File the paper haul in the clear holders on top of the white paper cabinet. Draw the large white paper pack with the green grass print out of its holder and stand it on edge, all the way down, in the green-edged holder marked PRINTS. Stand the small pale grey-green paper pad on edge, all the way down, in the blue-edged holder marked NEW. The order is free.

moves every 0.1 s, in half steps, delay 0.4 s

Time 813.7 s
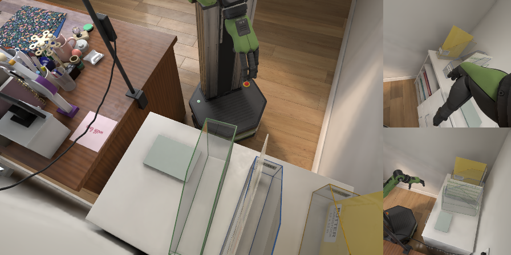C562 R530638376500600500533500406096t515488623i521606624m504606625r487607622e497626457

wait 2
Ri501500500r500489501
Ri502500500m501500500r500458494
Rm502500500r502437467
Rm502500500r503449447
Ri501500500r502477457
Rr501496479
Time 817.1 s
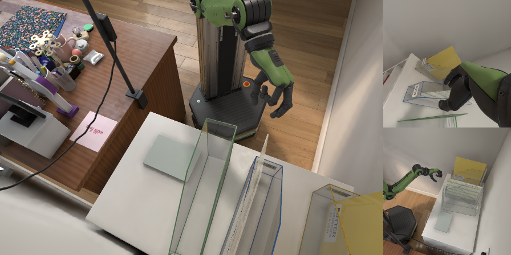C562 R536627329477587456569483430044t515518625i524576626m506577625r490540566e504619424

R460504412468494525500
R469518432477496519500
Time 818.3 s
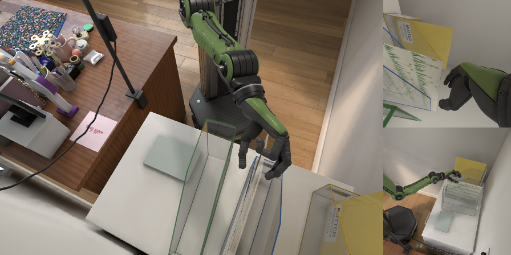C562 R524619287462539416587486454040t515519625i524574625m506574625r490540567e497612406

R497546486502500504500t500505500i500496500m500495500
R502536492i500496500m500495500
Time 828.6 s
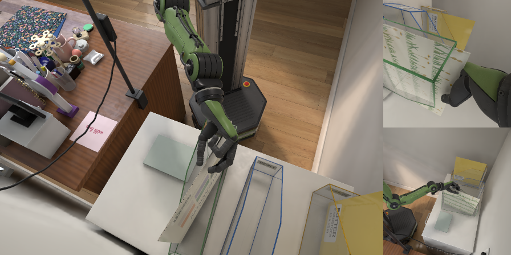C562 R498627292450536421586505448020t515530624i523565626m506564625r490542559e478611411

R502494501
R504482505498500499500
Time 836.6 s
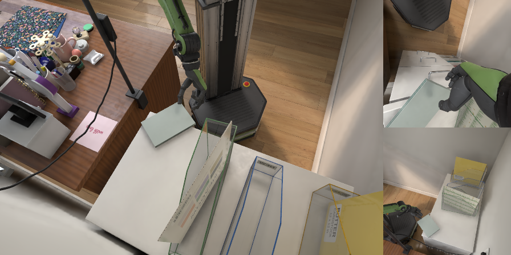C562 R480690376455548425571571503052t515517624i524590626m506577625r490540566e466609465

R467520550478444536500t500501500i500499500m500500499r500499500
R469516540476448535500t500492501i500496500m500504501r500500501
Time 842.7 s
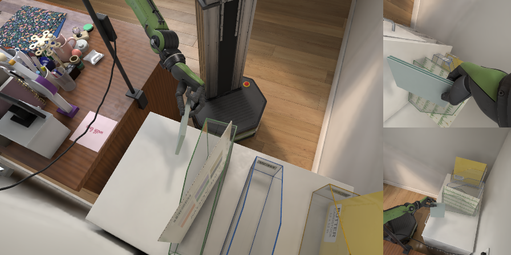C562 R485647340479529407596524486007t516536624i524557625m507558625r490542556e443595447

R529396464500518500500
R529392468497520501500
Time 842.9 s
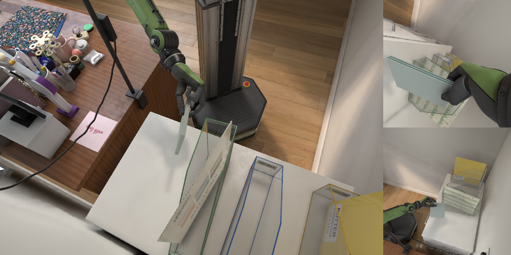C562 R485646339479530407596524486007t516536624i524557625m507558625r490542556e442594446

R529390471495522501500
R527390474492522502500
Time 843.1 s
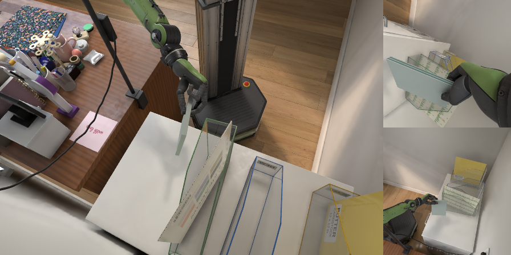C562 R487638336477531408596524484007t516536624i524557625m507558625r490542556e440592442

R525390478491524499500
R521388480491524499500
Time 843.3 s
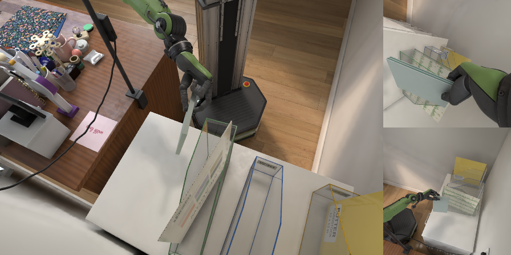C562 R490628332471532410595524478007t516536624i524557626m507558625r490542556e439591437

R520388482491524495500
R521390480491520492500
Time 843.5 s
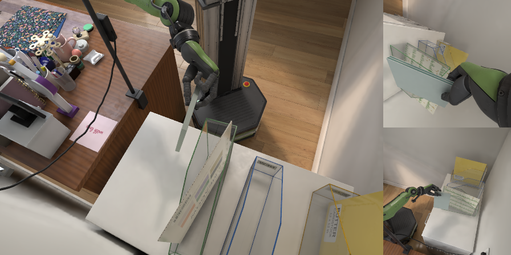C562 R492619330466531411593524473007t516536624i524557626m507558625r490542556e440592433

R531400477489514487500
R541414471489508484500
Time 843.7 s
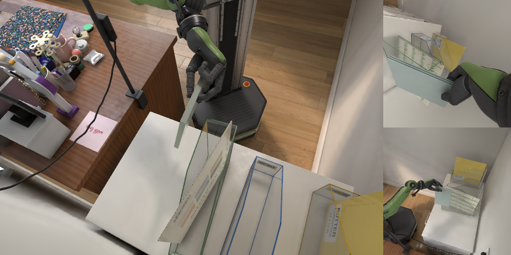C562 R494605327457528414590523463007t516536624i524557625m507558625r490542556e444595428

R553434462491502480500
R566454456491496480500
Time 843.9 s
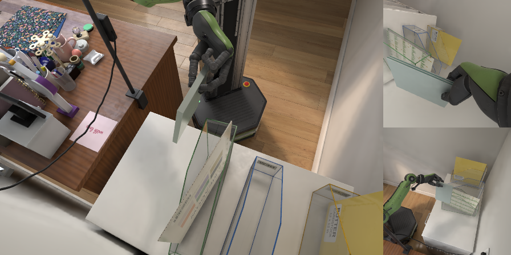C562 R496594326450526417587520454007t516536624i524557625m507558625r490542556e450599422

R577480451494490487500
R581504448494486494500
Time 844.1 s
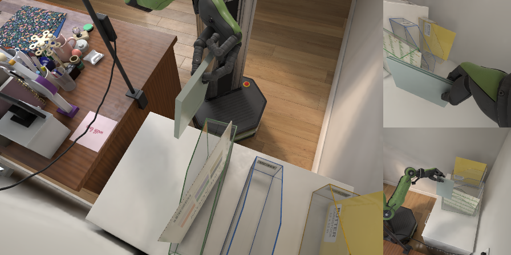C562 R499584323447525419585515449007t516536624i524557625m507558625r490542556e459603415

R582530447497484498500
R581548448498484499500
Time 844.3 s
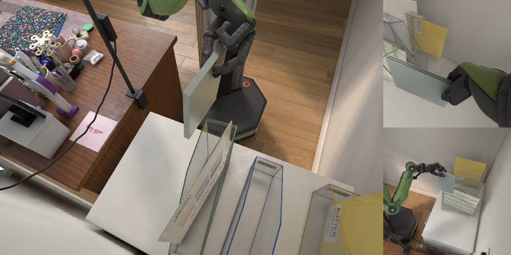C562 R504577320448527419585507448007t516536624i524557625m507558625r490542556e470607409

R570560454498486499500
R557564460498490499500
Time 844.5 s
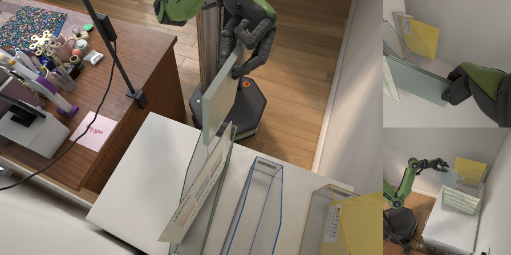C562 R512574315452528417587501450007t516536624i524557625m507558625r490542556e482609405

R542562469500492500500
R527550479
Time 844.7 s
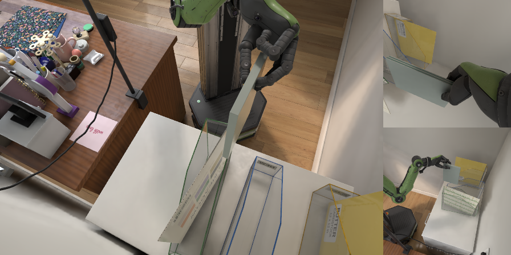C562 R521577309457527414589500455007t516536624i524557625m507558625r490542556e492611404

R513528489
R505510499
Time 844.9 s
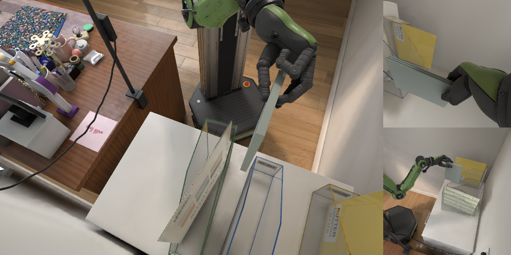C562 R528582304461527412591499459007t516536624i524557625m507558625r490542556e500612405

hold
hold
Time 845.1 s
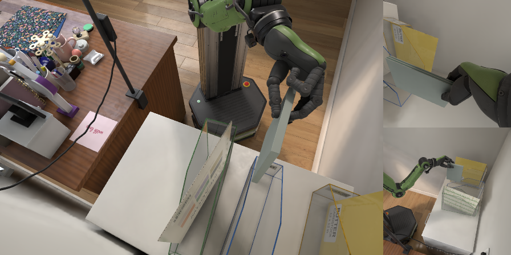C562 R533589300463527411592499462007t516536624i524557625m507558625r490542556e504613407

hold
hold
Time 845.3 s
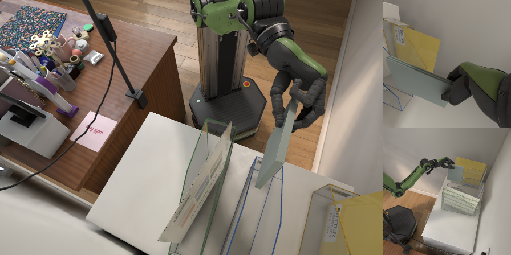C562 R534592299464527411593499463007t516536624i524557625m507558625r490542556e505613407

R511518493498498496500
R522542487496498491500
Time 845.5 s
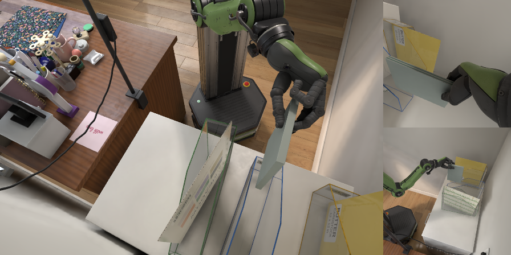C562 R535593299464527411593499463007t516536624i524557625m507558625r490542556e505614408

R519566484497498493500
R509578485500498500500
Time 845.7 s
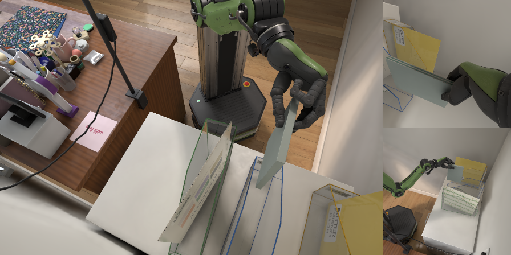C562 R535593299464527411593499463007t516536624i524557625m507558625r490542556e505614408

R501588487
R498590487501498503500
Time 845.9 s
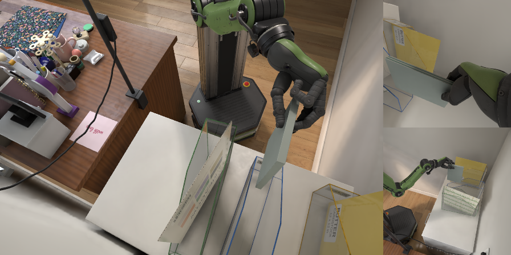C562 R535594298465527410593498463007t515536624i524557625m507558625r490542556e506614408

R497590489
R498592492501500503500
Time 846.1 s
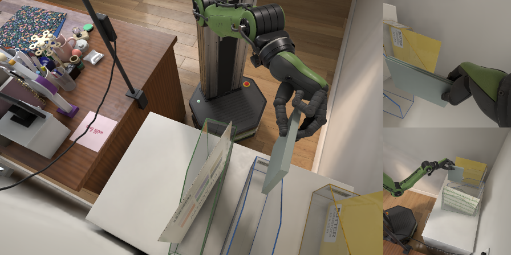C562 R538600297466527410593495464007t516536624i524557625m507558625r490542556e507614410

R499592497
R502592501500498500500
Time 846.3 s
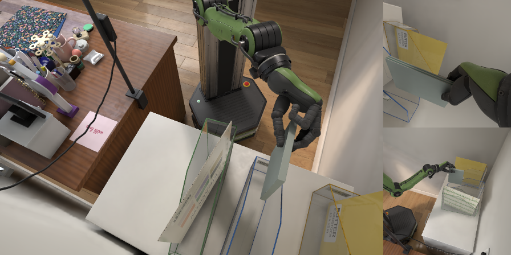C562 R538609295466527410593496464007t515536624i524557625m507558625r490542556e506615411

R504590505
R505588508
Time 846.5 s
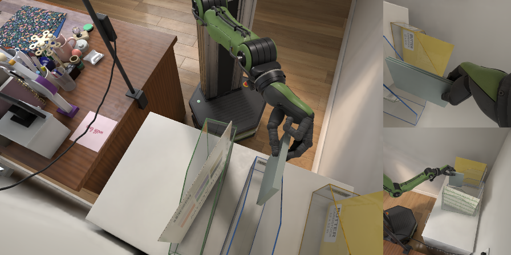C562 R537618294466527410593497464007t515536624i524557625m507558625r490542556e506615412

R507586511
R509582512
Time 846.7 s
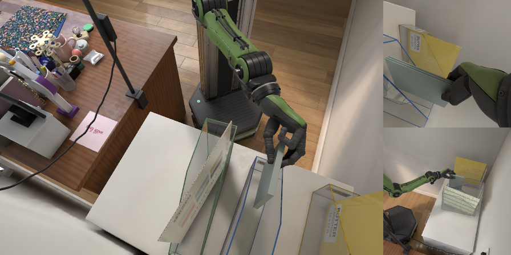C562 R537628293466527410593497464007t515536624i524557625m507558625r490542556e506616413

R509566512499498502500
R507548511
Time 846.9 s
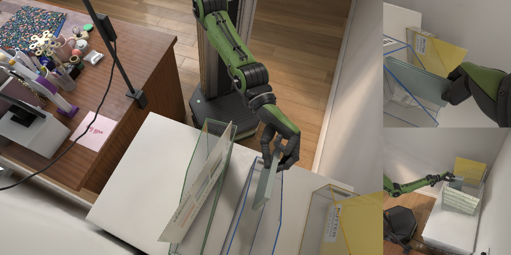C562 R537638293467527410594497465007t515536624i524557625m507558625r490542556e507616413

R506532509
R504522505502500501500
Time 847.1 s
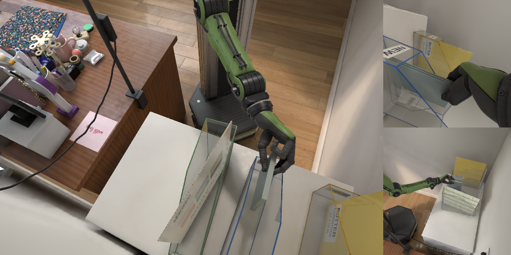C562 R538644294467527410594497465007t515536624i524557625m507558625r490542556e508616413

R502512504
hold
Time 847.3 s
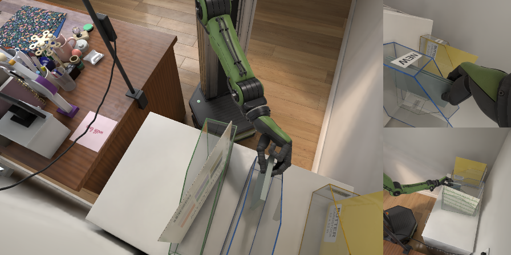C562 R539654295468527409594497466007t515536624i524557625m507558625r490542556e509615412

hold
hold
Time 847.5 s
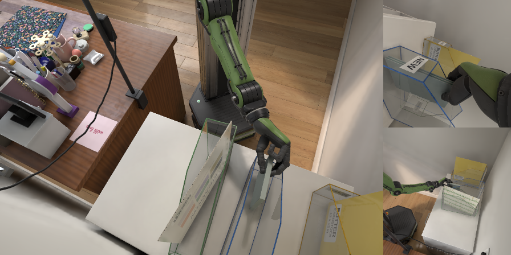C562 R539658296468526409594497466007t515536624i524557625m507558625r490542556e510615412

Rt502516495i498491497m499493497
Rt501500500i500499500m500499500
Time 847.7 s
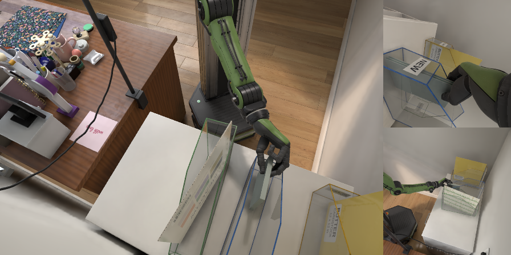C562 R539659296468527409594498466007t515536624i524557625m507558625r490542556e510615411

Rt500499500i500502500m500501500
R500500500t500498500i500503500m500503500
Rt500498499i500504499m500504499
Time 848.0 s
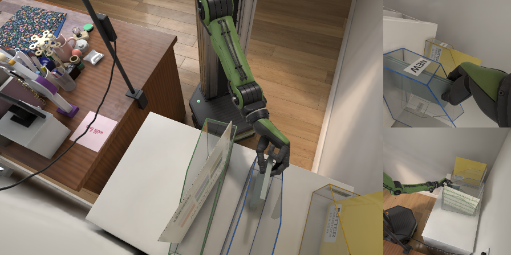C562 R539659297468527409594498466007t515536624i524557625m507558625r490542556e510615411

Rt500493500i500508500m500508500r500499502
Rt500491500i500509500m500508500r500499505
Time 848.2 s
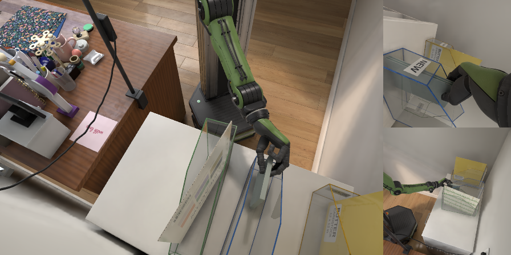C562 R539659297468527409594498466008t515534625i525558626m507558625r490542556e510615411

Rt500493500i499507500r500500507
Rt500497500r500499506
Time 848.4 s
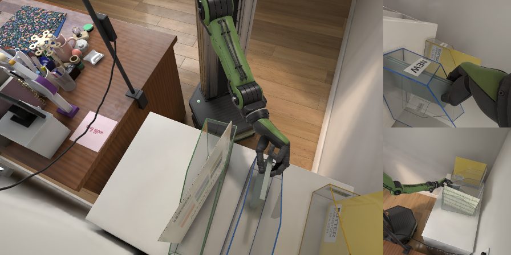C562 R539659297468527409594498466012t515533625i525559626m507560625r490542556e510615411

Rr500499505
R500494500
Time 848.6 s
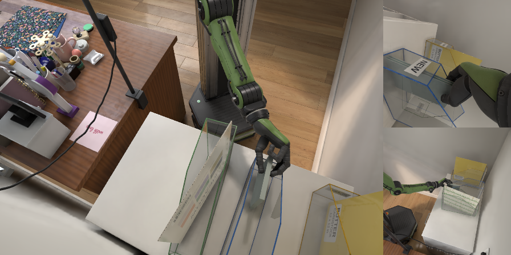C562 R539660297468527409594498466017t515531624i525562625m507563625r490542556e510615411

R499482497r500500502
R499470497498500499500
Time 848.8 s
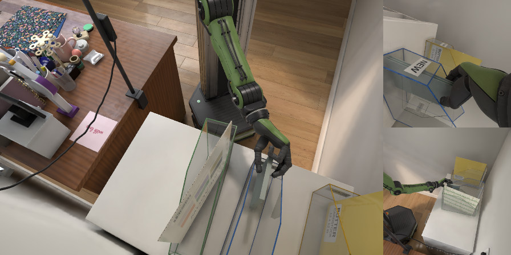C562 R539659297468527409594498466028t515525624i524568625m507568625r490541560e510615411

R499460497
R505448496
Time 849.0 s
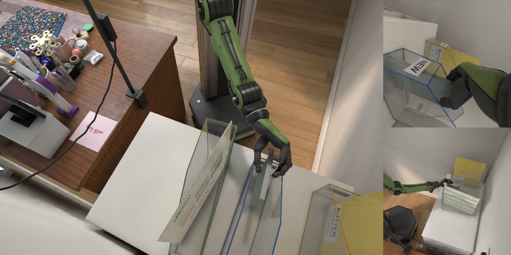C562 R539659297468527409594498466030t515524624i524569625m507569625r490540564e510615411

R515432495
R527424498498498499500
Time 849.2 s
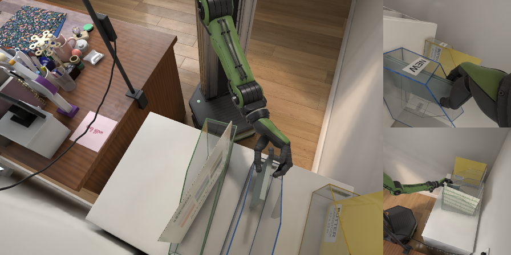C562 R539658297468527409594498466030t515524624i524569625m507569625r490540565e510615412

R537422501498496499500
R540428503498496499500
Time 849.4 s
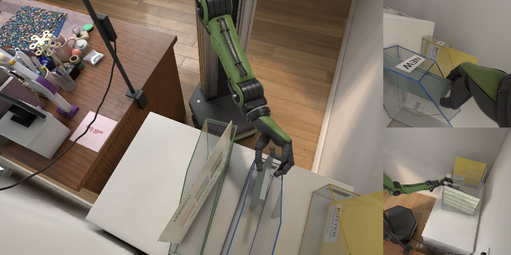C562 R539654296468526409594497466030t515524624i524569625m507569625r490540566e509615413

R536440503497496498500
R522460502
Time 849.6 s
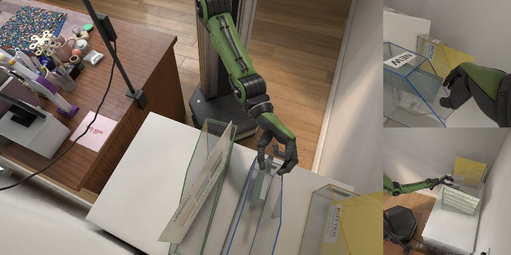C562 R541648296468526409594497466030t515524624i524569625m507569625r490540566e509616414

R511482502
hold
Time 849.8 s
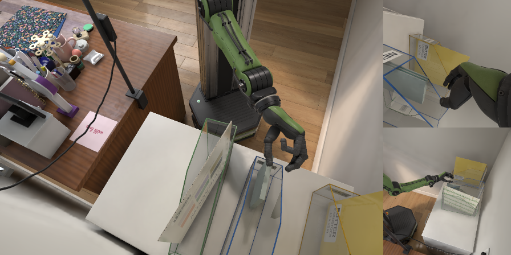C562 R544640296469526409594497467030t515524624i524569625m507569625r490540566e511616415

hold
R500500500
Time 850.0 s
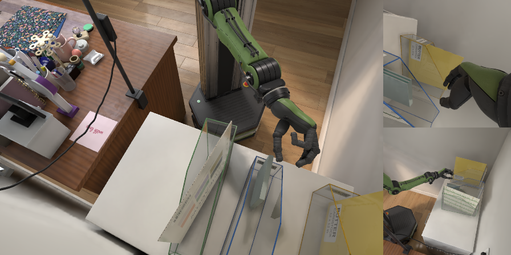C562 R547634296470526408595497468030t515524624i524569625m507569625r490540566e513616415

hold
hold
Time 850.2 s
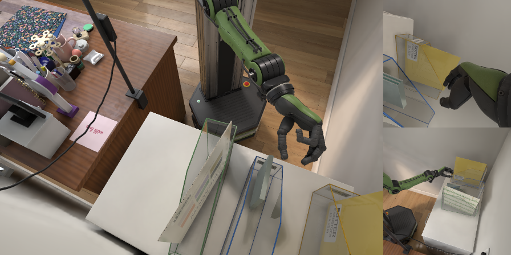C562 R549631296471525408595496469030t515524624i524569625m507569625r490540566e514616416

hold
hold
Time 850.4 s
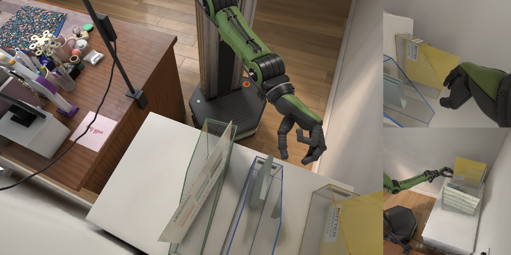C562 R549631296471525408595496469030t515524624i524569625m507569625r490540566e514616416

hold
hold
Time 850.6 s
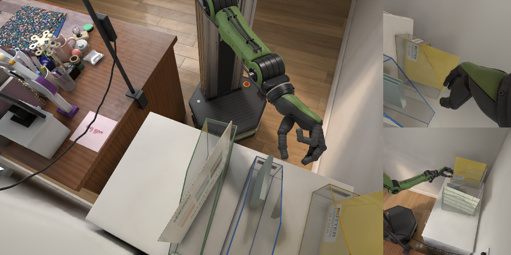C562 R549631296471525408595496469030t515524624i524569625m507569625r490540566e514616416

hold
hold
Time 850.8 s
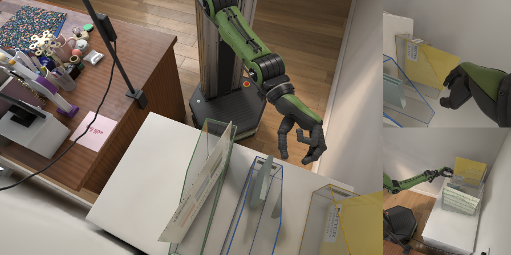C562 R549631296471525408595496469030t515524624i524569625m507569625r490540566e514616416

hold
hold
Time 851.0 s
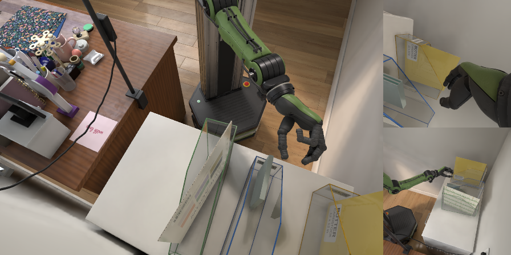C562 R549631296471525408595496469030t515524624i524569625m507569625r490540566e514616416

done
